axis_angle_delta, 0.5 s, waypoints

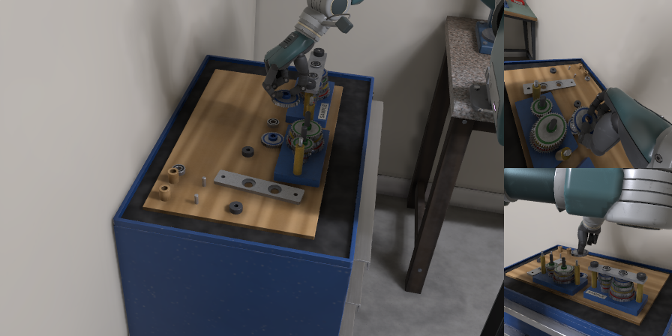R 476 -177 122, -8 18 -98, 83 56 3, 7, tips 19 31 107, 18 61 109, 7 45 62, -10 43 56, -22 42 51. Base. Camera 334 950 831, 14 -77 -62, -98 -21 3

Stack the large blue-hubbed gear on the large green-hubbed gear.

position: -2.1 1.8 1.1; rotation: -0.02 0.16 -0.99 0.5; gripper: 0.0; thumb: 0.2 2.2 -1.4; index: 0.5 -2.2 -1.5; middle: 0.0 -0.1 0.1; ring: 0.0 0.0 0.0; little: 0.1 -0.1 0.1
base: 0.0 0.0 0.0
